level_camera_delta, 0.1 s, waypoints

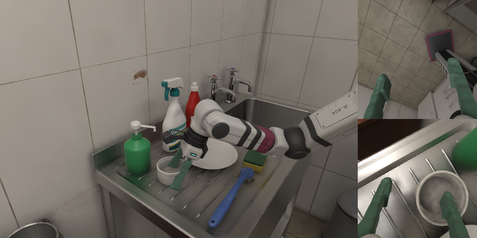R -8 454 568, -43 90 -5, -10 0 100, 86. L 330 128 -56, 0 100 0, -10 0 99, 100. Camera 499, 0 44 90, 100 -1 0

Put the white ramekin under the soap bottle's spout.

R496510500500500501460 L501500500
